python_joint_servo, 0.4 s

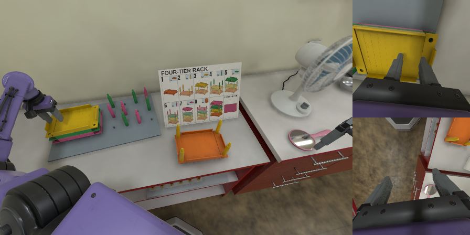R joints 154 56 50 117 89 112 -133, 400 -234 372, 0 0 -100, 56 83 0, 94. L joints 142 118 58 76 -73 -121 42, 263 738 129, 2 0 -100, -61 79 -1, 38. Torso joints 831. Base. Head 27 51. Camera 118 34 691, 56 28 -78, 45 -89 0
right.servo_j([2.690, 0.974, 0.881, 2.042, 1.558, 1.959, -2.317])
right.gripper.move(0.094)
left.servo_j([2.472, 2.058, 1.007, 1.322, -1.269, -2.118, 0.735])
left.gripper.move(0.038)
torso.move(0.831)
base.move(0.000, 0.000, 0.000)
head.move(0.465, 0.891)

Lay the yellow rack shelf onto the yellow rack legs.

right.servo_j([2.691, 0.974, 0.881, 2.041, 1.558, 1.961, -2.319])
left.servo_j([2.533, 1.951, 0.950, 1.023, -1.324, -2.031, 0.580])
